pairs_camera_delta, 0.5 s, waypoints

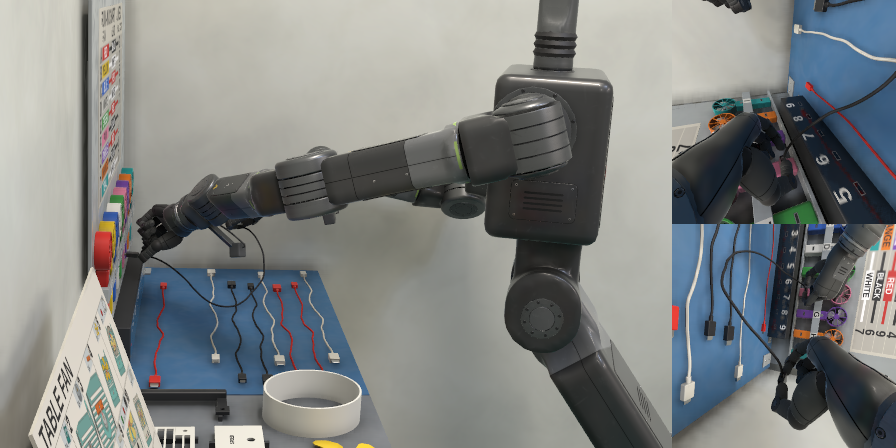R -208 4 2039, -60 48 64, -67 13 -73, 5, tips 18 33 106, 20 60 108, 6 45 62, -11 43 56, -22 42 51. L -368 62 1825, -80 59 7, 9 23 -97, 6, tips 18 -32 106, 18 -63 108, 6 -43 72, -10 -40 62, -22 -40 56. Base. Camera 601, 6 -97 -23

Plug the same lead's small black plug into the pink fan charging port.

R: position x=+0 y=+0 z=+0 grip=-5 thumb thumb_x=+1 thumb_y=+10 thumb_z=-6 index index_x=+0 index_y=-11 index_z=-7 middle middle_x=+0 middle_y=+0 middle_z=+0 ring ring_x=+0 ring_y=+0 ring_z=+0 little little_x=+0 little_y=+0 little_z=+0 | L: position x=+1 y=+0 z=+1 grip=+1 thumb thumb_x=+0 thumb_y=+0 thumb_z=+0 index index_x=-1 index_y=+0 index_z=+0 middle middle_x=+0 middle_y=+0 middle_z=+3 ring ring_x=+0 ring_y=+0 ring_z=+3 little little_x=+0 little_y=+0 little_z=+2 | base forward=+0 left=+0 turn_left=+0.0
